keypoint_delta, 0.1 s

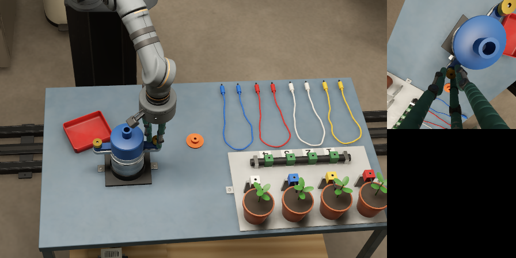R -3 1485 1028, 0 100 0, -100 0 8, 25. Camera 1634, 6 81 58, 100 -7 0

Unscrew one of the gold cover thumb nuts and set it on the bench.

R502500501515500496485500498
